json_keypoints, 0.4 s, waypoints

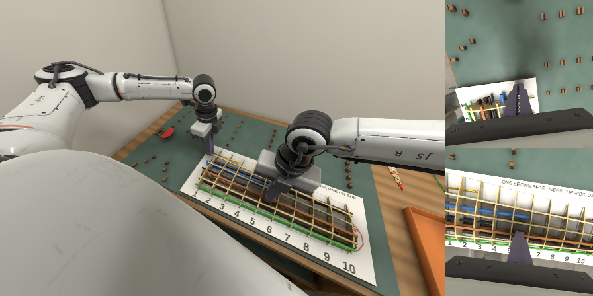R 365 30 74, 0 1 -100, 15 -99 -1, 0. L 424 300 49, 0 0 -100, 99 16 0, 3. Base. Head 34 49. Camera 134 44 503, 55 37 -75, 56 -83 0
{"right": {"points": [365.9, 28.5, 193.6, 363.8, 39.5, 73.7, 366.9, 19.7, 73.5]}, "left": {"points": [423.6, 300.4, 168.6, 435.1, 302.1, 48.6, 412.0, 298.4, 48.6]}, "base": [0.0, 0.0, 0.000], "head": [0.598, 0.849]}

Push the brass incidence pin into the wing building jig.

{"right": {"points": [366.5, 28.4, 189.6, 364.3, 38.9, 69.7, 367.4, 19.1, 69.5]}, "left": {"points": [425.7, 291.7, 167.7, 444.6, 294.1, 47.7, 406.7, 288.0, 47.7]}}
